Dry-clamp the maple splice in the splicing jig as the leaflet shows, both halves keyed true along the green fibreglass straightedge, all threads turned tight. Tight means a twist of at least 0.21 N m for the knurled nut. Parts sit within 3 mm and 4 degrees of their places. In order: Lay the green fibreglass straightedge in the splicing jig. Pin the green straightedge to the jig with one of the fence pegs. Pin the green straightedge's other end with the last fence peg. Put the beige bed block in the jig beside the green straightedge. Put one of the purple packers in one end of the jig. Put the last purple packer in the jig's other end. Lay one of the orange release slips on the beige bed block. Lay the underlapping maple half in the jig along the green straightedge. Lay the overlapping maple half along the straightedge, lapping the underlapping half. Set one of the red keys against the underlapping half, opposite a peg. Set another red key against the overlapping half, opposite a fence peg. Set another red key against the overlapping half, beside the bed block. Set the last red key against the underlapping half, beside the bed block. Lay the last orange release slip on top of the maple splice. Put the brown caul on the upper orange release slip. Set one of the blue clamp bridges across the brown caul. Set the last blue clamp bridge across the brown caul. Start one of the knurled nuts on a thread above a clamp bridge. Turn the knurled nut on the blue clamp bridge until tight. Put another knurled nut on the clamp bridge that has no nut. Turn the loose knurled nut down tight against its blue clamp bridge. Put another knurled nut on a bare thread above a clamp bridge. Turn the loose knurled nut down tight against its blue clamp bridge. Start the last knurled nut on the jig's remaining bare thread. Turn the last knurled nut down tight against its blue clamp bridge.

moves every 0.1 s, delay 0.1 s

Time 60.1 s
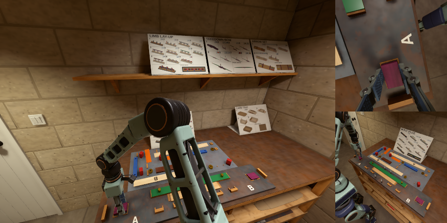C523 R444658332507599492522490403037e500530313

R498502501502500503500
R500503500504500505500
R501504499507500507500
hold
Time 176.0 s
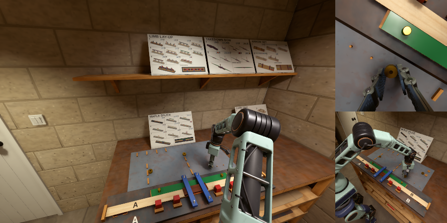C523 R576659394500600501449501414028e562542322

R487478467500481500500
R485483460499476500500
R482487456499473500500
R482489455499473501500
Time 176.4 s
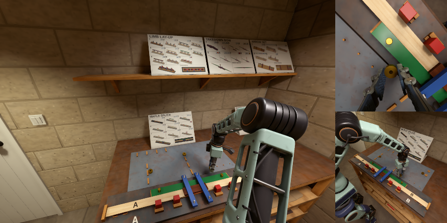C523 R570650379501600501478502403028e560530310

R482489454499473501500
R482489454499473500500
R481488454499472500500
R482488456499473500500
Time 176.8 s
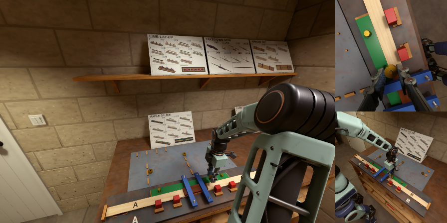C523 R562645359501600502519502402028e555519294

R484490459498475501500
R486492464499478501500
R489498473499484501500
R493506484499490500500
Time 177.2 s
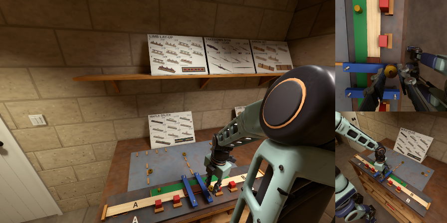C523 R555641342501600502552501415028e544512279

R497509492499494500500
R499505497
hold
hold
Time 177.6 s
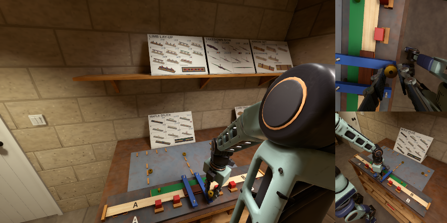C523 R554644339500600500559500419028e542511278

R499506501
R499512502
R499513501
R499511500
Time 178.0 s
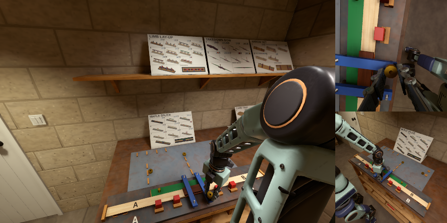C523 R554647339500600500559500419028e545512280

hold
hold
R500503500500508501500
R500503500500518500500
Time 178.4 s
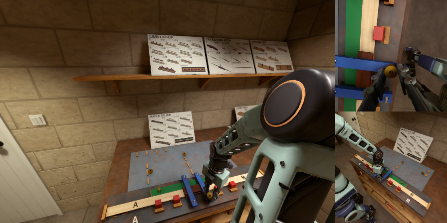C523 R554649339500600501558500418028e546513281

R500502500500533500500
R500502500500545500500
R500502500500551500500
R500502500500552500500e497500502
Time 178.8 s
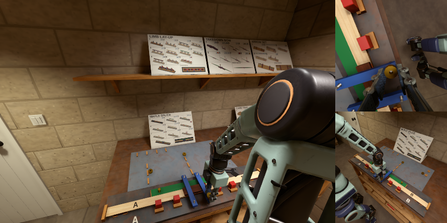C523 R554649340500600501507501400027e544513282

R500502500500553500500
R500502500500554500500
R500502499500553500500
R500502499500553500500
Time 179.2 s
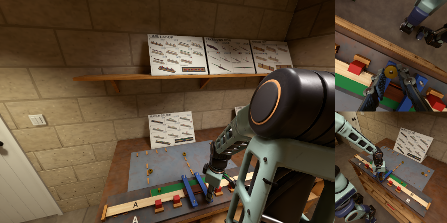C523 R554649340500600501433501425027e542512283

R500502499500552500500
R500502499500552500500
R500502499500552500500
R499502499500554500500
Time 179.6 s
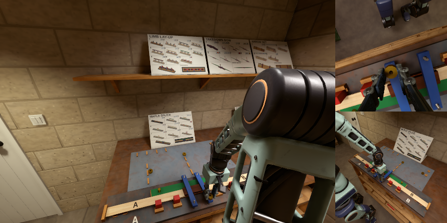C523 R554649340500600501400500494027e539512284

R499502499500553500500
R499502499500553500500
R499502499500553500500
R499502499500553500500
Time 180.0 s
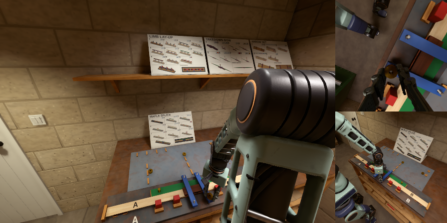C523 R554649340500600501426500567027e537512285

R499502499500553500500
R499502499500554500500
R499502499500553500500
R499502500500552500500e500500501
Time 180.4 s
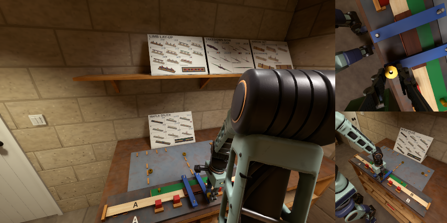C523 R554649340500600501497499600027e535512285

R499502500500552500500
R499502500500553500500
R499502500500552500500
R499502500500553500500
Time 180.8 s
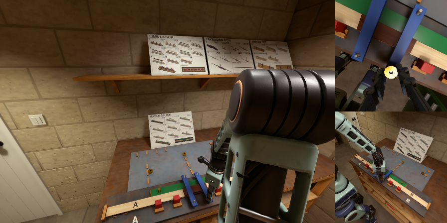C523 R554649339500600501568499573027e534512286

R499502500500552500500
R499502500500550500500
R499502500500537500500
R499502500500524500500
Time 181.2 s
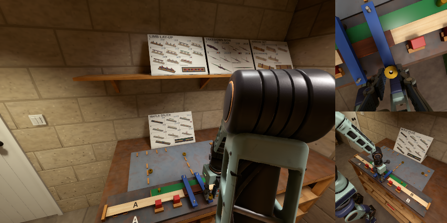C523 R554649339500600501600500508027e532512286

R499502500500517500500
R500502500500515500500
R500502500500515500500
R500502500500516500500
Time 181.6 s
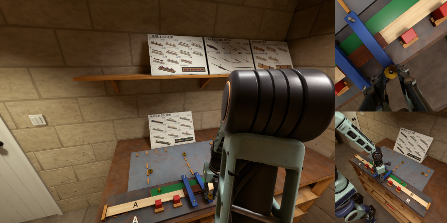C523 R554649339500600501598500482027e531512287

R500502500500515500500e492501504
R500502500500509500500
hold
hold
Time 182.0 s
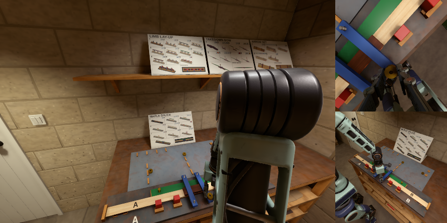C523 R554649339500600501594500466027e529512287

R500502500500492500510
R500502500500482500509
R500502500500468500500
R499500500500454500500
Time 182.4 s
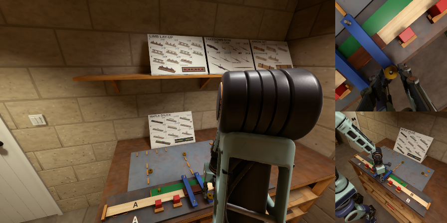C523 R554650339500600501599500485036e529512287

R500500500500449500500
R500500500500448500500
R500500500500447500500
R500500500500448501500
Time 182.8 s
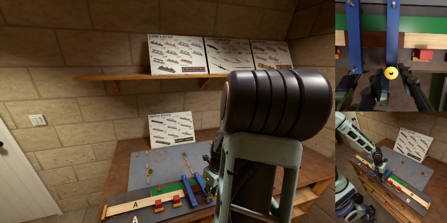C523 R554650339500600501581499559036e531512287

R500500500500448501500
R500500500500448500500
R500500500500448500500
R500500500500448500500
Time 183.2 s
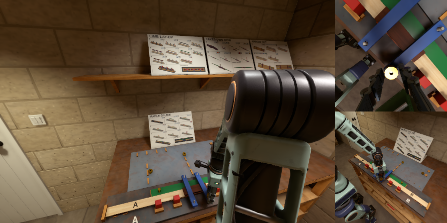C523 R554650339500600500514500599036e533512286

R500500500500448500500
R500500500500447500500
R500500500500448500500
R500500500500448500500
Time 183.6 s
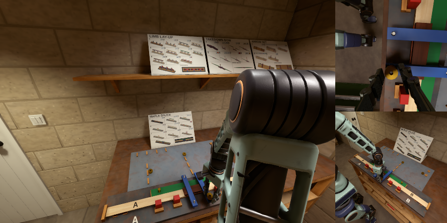C523 R554650339500600500440500580036e535512286

R500500500500447500500
R500500500500448500500
R500500500500449500500
R500500500500448500500
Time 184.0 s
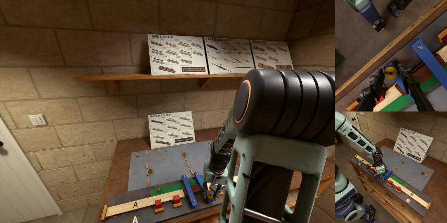C523 R553650339500600501401500512036e536512285

R500500500500448500500
R500500500500447500500
R500500500500446500500
R500500500500447500500
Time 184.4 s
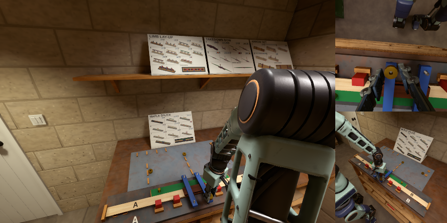C523 R554650339500600501422501437036e538512284

R500500500500449500500
R500500500500448500500
R500500500500447500500e509501498
R500501500500452500500
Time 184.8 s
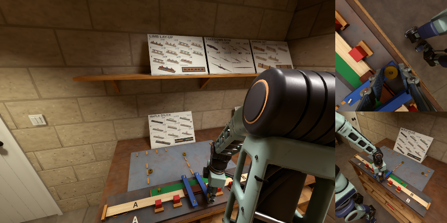C523 R554650339500600501491501400036e540512284

R500500500500470500500
hold
R500500500
R500500500500500500500
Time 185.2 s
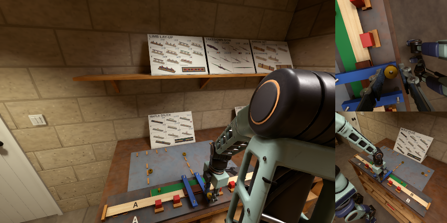C523 R554650339500600501527501404036e542513283

R500500500
R500500500500502500480
R500500500500508500500
R500500500500517500500
R500500500500532500500
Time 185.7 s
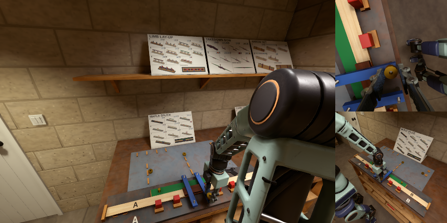C523 R553650339500600501522501402029e542513283

R500500500500545500500
R500500500500551500500
R500500500500552500500
R500500499500553500500
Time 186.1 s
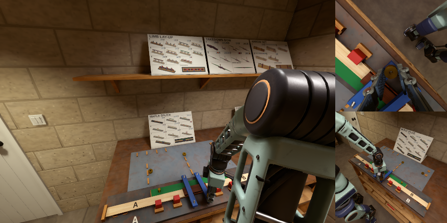C523 R553650339500600501463501407028e540512284

R500500499500553500500
R500500499500553500500
R500500499499553500500
R500500499499552500500
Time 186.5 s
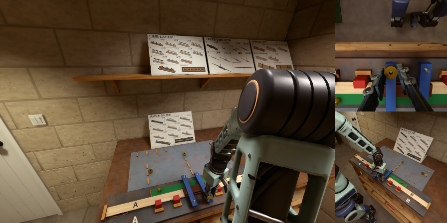C523 R554650339500600501407500462028e538512285

R500500499500552500500
R499500499500552500500
R499500499500552500500
R499500499500552500500
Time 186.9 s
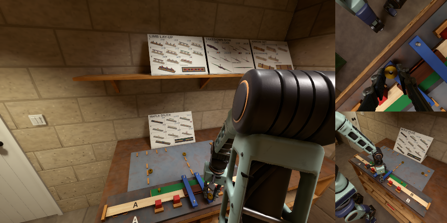C523 R554650340500600501408500539028e536512286

R499500499500552500500
R499500499500551501500
R499500499500552501500
R499500499500553500500
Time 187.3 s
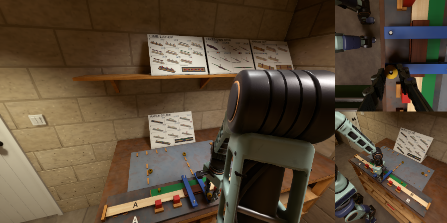C523 R554650339500600501462499593028e534512286

R499500499500553500500
R499500500500553501500e499500500
R499500500500551500500
R499500500500552500500
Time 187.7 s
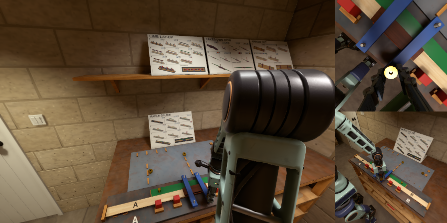C523 R554650339500600501540499592028e532512287

R499500500500552500500
R499500500500552500500
R499500500500553500500
R499500501500552500500
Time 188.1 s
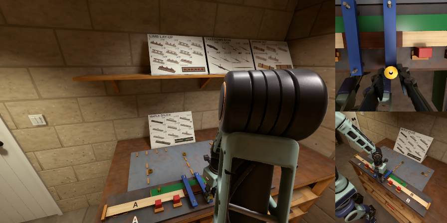C523 R554650339500600501593499536028e530512287

R499500501500549500500
R500500500500537500500
R500500500500524500500e488501505
R500500500500518500500e478503509
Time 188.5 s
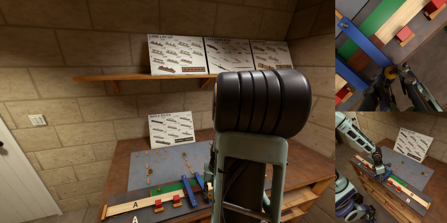C523 R554650339500600501595500468028e528513288

R500500500500516500500e473505511
R500500500500516500500e472506512
R500500500500516500500e471508512
R500500500500511500500
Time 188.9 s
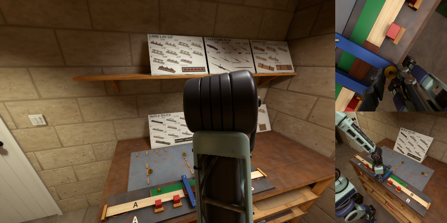C523 R553650339500600501583500444028e517514293

R500500500500505500500e491503504
hold
hold
R501500500500492500510e499500500
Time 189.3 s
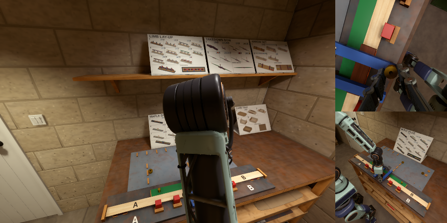C523 R553650339500600501577500436028e512516295

R500500500500482500508
R500499500500468500500e506498497
R500499500500455500500
R500500500500449500500
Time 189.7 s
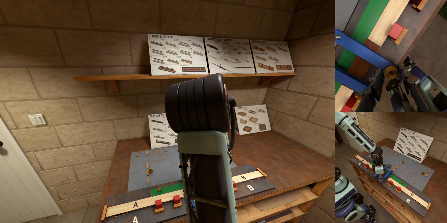C523 R553650339500600501591500459037e513516294

R500501500500449500500
R500500500500449500500
R500500500500450500500
R500500500500449500500
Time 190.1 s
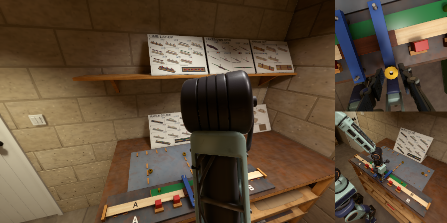C523 R553650339500600500594500534037e519514292

R500500500500448501500
R500500500500449501500
R500500500500449500500
R500500500501449500500
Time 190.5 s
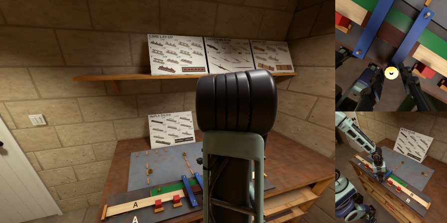C523 R554650339500600500543500590037e523513290

R500500500500450500500
R500500500500449500500
R500500500500448500500
R500500500500449500500
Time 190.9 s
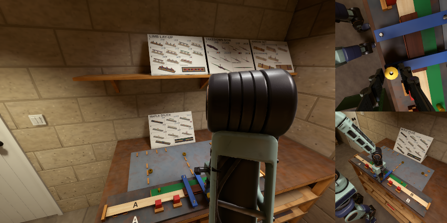C523 R553650339500600501467499594037e526513289

R500499500500450500500
R500500500500449500500
R500500500500448500500
R500500500500449500500
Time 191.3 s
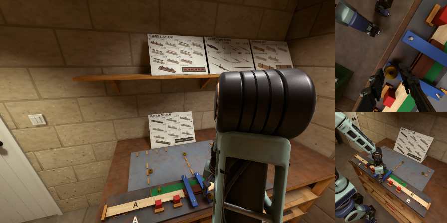C523 R554650339500600501410500544037e529512288

R500500500500449500500
R500500500500449500500
R500500500500448500500
R500500500500449500500
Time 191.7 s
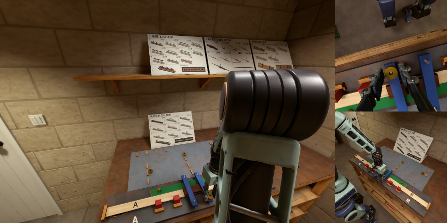C523 R554650339500600501405500469037e531512287

R500500500500449500500
R500500500500449500500
R500500500500453500500
R500500500500471500500
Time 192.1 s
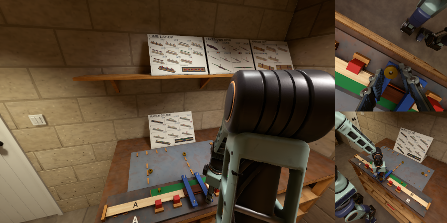C523 R554650339500600501454501411037e533512287

R500500500500490500500
hold
hold
R500500500500508500480
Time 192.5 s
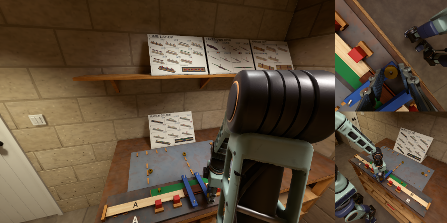C523 R554650339500600501479501402037e534512286

R500500500500518500500
R500500500500533500500
R500500499500546500500
R500500500500551500500
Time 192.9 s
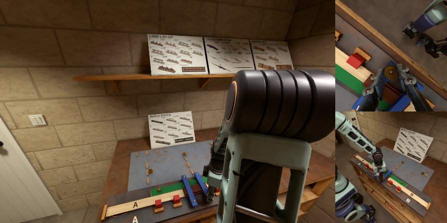C523 R554650339500600501453501412027e533512287

R500500500500552500500
R500500499500553500500
R500500499500552500500
R500500499500552500500
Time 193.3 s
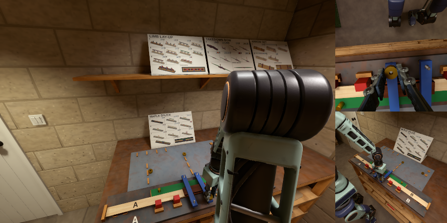C523 R554650339500600501405500470027e531512287

R500500499500552500500
R500500499500552500500
R499500499500552500500
R499500499500553500500
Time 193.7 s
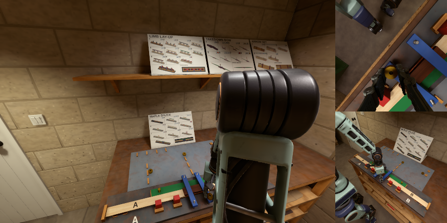C523 R554650339500600501412500547027e529512288

R499500499500552501500
R500500499500552501500
R499500500500551500500
R499500500500553500500
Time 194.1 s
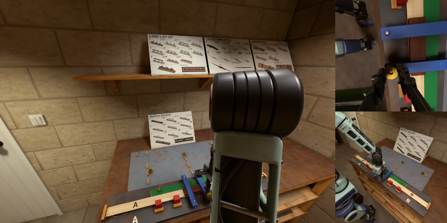C523 R554650339500600501471499596027e527513289

R499500500500552501500
R499500500500552501500
R499500500500552500500
R499500500500553500500
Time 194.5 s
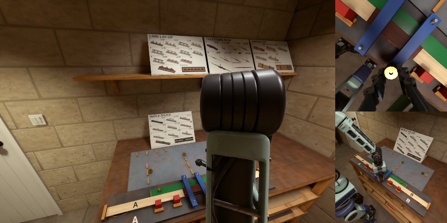C523 R554650339500600501548499588027e524513290

R500500500500553500500
R500500500500551500500
R500500500500552500500
R500500500500552500500
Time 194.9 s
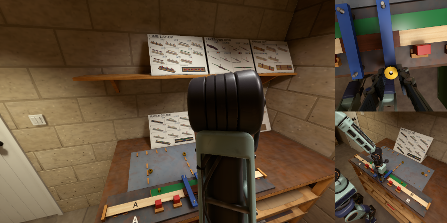C523 R554650339500600501596500527027e520514292

R500500500500552500500
R500500499500552500500e473509512
R500500499500551500500e457517519
R500500500500540500500e457520520
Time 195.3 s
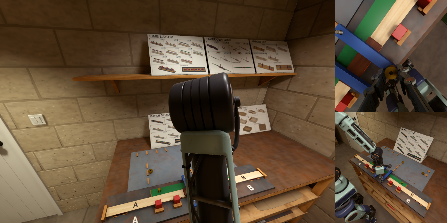C523 R553650339500600501587500451027e511516295

R500500499500529500500e461521519
R500500499500523500500e458528522
R501500499499523500500e448543530
R501499500500518500500e452547528
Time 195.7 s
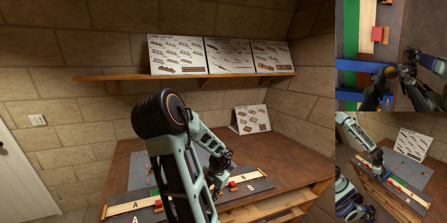C523 R553650339500600501553501415027e493526304

R501499500500509499500
hold
hold
R501499500500492500510
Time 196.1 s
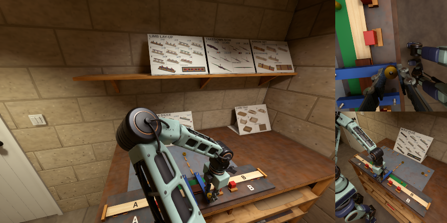C523 R553650339500600501538501408027e481538311

R501499500500482500509
R500499500500467499500
R499499499500454499500
R499500499499448500500
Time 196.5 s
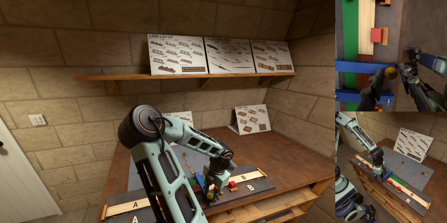C523 R554650339500600501561501421036e484534309

R500501500499448500500
R500500500500447500500e523481488
R500500499500448500500
R500500500500447500500
